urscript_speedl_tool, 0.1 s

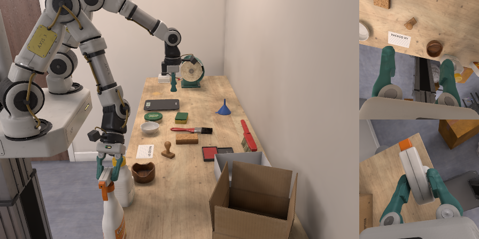R -215 515 759, -10 77 -63, -99 0 16, 24. L -33 415 1245, 0 100 0, 2 0 -100, 72. Camera 768, -1 41 91, 100 2 0

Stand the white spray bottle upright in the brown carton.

speedl(in_tool([0.000, 0.000, 0.000, 0.00, 0.00, 0.00]), a=5) # right
rq_move(255) # right
speedl(in_tool([0.000, 0.000, 0.000, 0.00, 0.00, 0.00]), a=5) # left
rq_move(0) # left
